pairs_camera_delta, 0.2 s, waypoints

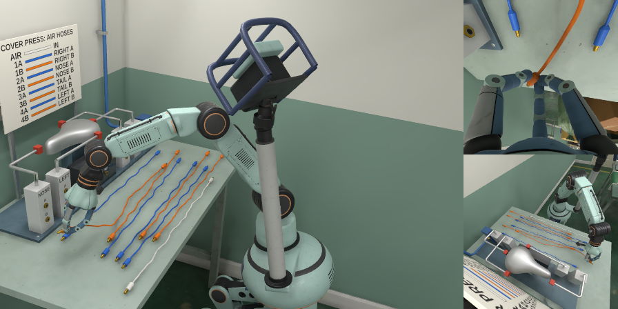R -484 225 1306, -39 90 20, 65 42 -64, 6, tips 0 -24 146, 2 0 145, -8 1 147. Base. Camera 919, 10 -89 -44

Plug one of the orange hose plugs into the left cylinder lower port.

position x=+0 y=-21 z=+17 rotation rx=-0.7 ry=+7.8 rz=+3.3 grip=+13 thumb thumb_x=+0 thumb_y=+18 thumb_z=-8 index index_x=-22 index_y=-12 index_z=-18 middle middle_x=+28 middle_y=-12 middle_z=-21 | base forward=+0 left=+0 turn_left=+0.0
